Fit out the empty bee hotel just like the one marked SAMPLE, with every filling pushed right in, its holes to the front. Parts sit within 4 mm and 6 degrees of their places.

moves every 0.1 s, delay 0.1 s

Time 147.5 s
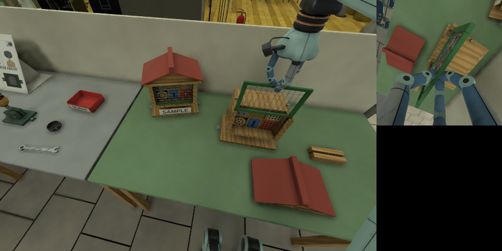C551 R568571347500600495520505598002t500486646i505504646m495504645e559516264

R500505500
R500505500
R500503500
hold
hold
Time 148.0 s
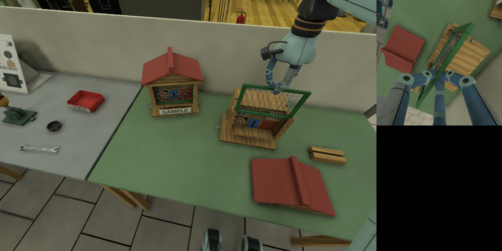C551 R568573347500600495520505598002t500486646i505504646m495504645e559516264

R500511500
R500522500
R500531500
R500536500
R500539500499500500500
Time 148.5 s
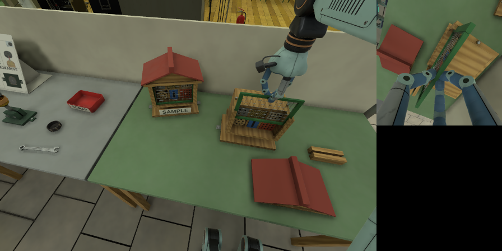C551 R568584347500600495520505598002t500486646i505504646m495504645e559516264

R500536500
R500529500
R500520500
R500514500
R500510500
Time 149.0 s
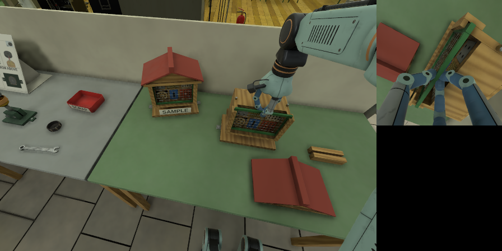C551 R568599347500600494520506598002t500486646i505504646m495504645e559517266

R500505500
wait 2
Rt500511495i488492492m512492492
Rt500499500i499500500m501500500
Rt500498500i502501500m498501500
Rt500496500i503502500m497502500
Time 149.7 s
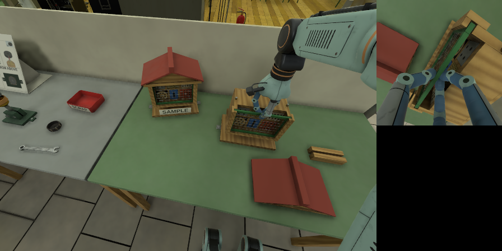C551 R568602347500600494520506598005t500484647i506505646m494505646e559518267

R500501500t500491499i511506499m489506500
Rt500477499i522512500m479511501
Rt500481500i522512501m478511501
Rt500489500i521512501m481511501
Ri516511500m486509500
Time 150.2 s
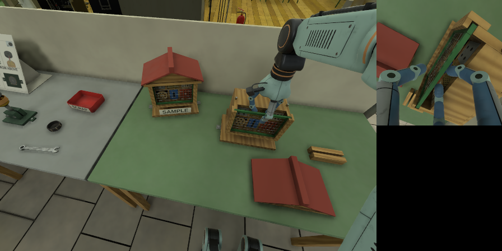C551 R568601347500600495520505598045t500463646i524512646m475513646e559517267

Rt500501500i513510500m489509500
Ri511511501m491509501
Rm492509501
R501496503i507510502
R501486504i506511502m494509502
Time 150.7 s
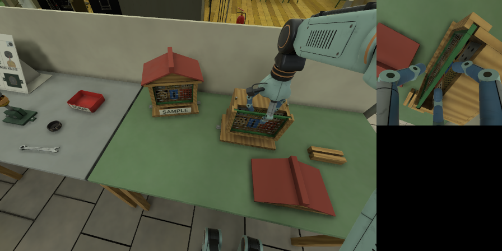C551 R568601346500600494520505598059t500463647i534516645m466517645e559517267

R502478501500503500500m497508502
R504473494500507500500i501508501m500506501
R510482482500515500500i497500500m504498500
R516500470501525500500i494494500m506494499
R521517462501533500500i494493499
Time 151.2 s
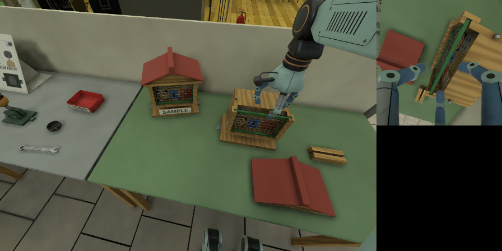C551 R571592341499600495537505593067t500463647i537525647m464523647e559514261

R524526456501539499500
R526530453501541499500i497497500m502498500
R526530452501541499500
R525529454501541499500
R525529454501541499500
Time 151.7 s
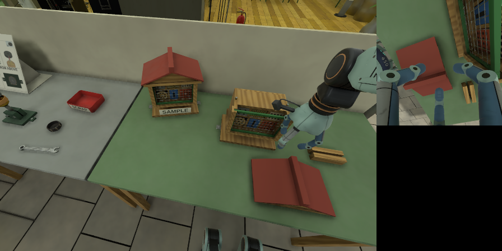C551 R584607317498600499590502543057t500463647i532519647m468518647e559508245

R522526458500536498500
R519522465499530498500
R514517475500522499500
R510512483500515499500
R505506490499508499500
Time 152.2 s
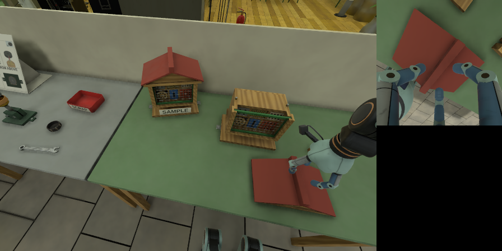C551 R594619298499600501599501487057t500463647i531518647m468518647e557506238

R502502496499503499500
hold
hold
R500510502t500506500i494497500m505497500
R501519502t500512500i489494500m510494500
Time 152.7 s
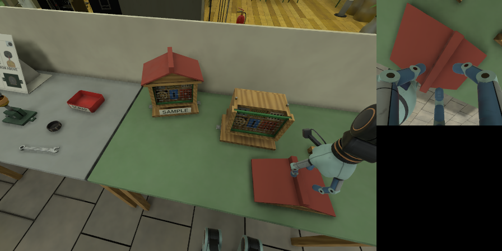C551 R595620296500600500598500482057t500463647i531518647m468518647e556506238

R501521502t500512500i489494500m510494500
R501517501t500512500i489493500m510494500
R500510500t500512500i490494500m511494500
Rt500503499i495497498m505497498
Rt500513493i483489490m516490491
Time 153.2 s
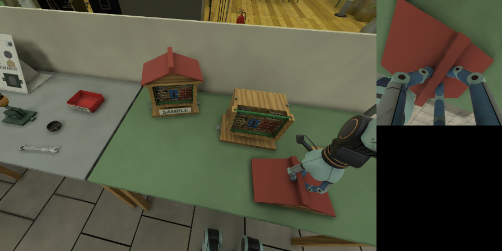C551 R596629297500600500598500483026t500479648i517511648m482511647e560508243

Rt500524485i472482478m526483479
Rt500529482i470479475m529480476
Rt500529482i481480482m519481483
Rt500532481i484479484m517480485
Rt500530481i484478484m516479485
Rt500530482i485478484
hold
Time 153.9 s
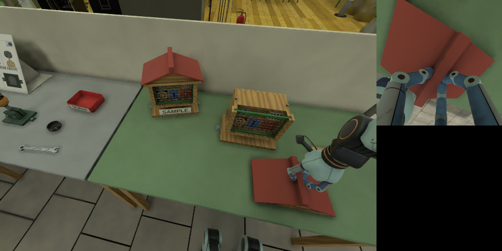C551 R596629297500600500598500483012t500480646i505509642m494509642e560508243

Ri486477484m515478485
hold
Rt500531481i487477485m513478486
hold
Ri488476485m512477486
hold
R500497500
R500488500t500532480i490476486m510477487
R500478500
R499475500t500533479i491476487m509477488
R500477500
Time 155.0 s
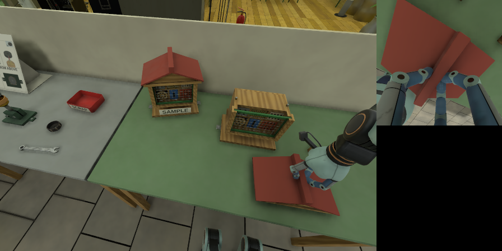C551 R596623297500600500598500483012t500479646i505508642m494508642e558507241

R500485500i492475487m508476488
hold
R500498500t500533478i493475488m507476488
hold
R500496500t500534478i494475489m506476489
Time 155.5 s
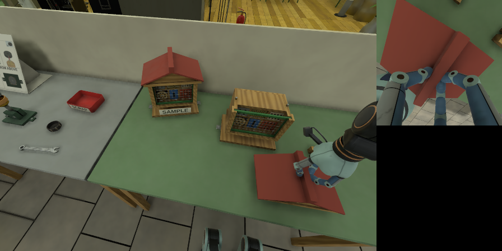C551 R596619297500600500598500483012t500478646i505507642m493507642e556506237

R499488502
R499478504
R498463505
R497452507
R496446508
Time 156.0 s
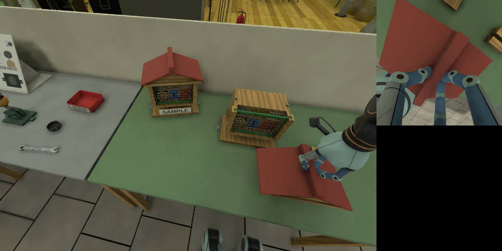C551 R595609298501600500598499483012t500478646i505507643m493507643e554505234

R496445510500500501500
R495447514
R492450521
R488459531t500535477i495476488m506477489
R485469540500501501500
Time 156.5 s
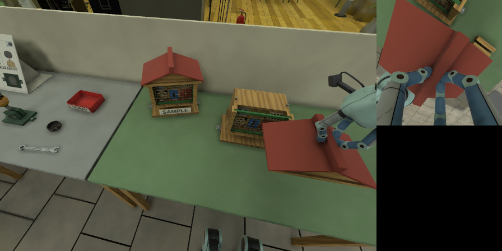C551 R592579307500600500599500483012t500478646i505507643m493507643e552505230

R483481547
R481491550
R480497552501501500500
R481499551
R482501549501501501500
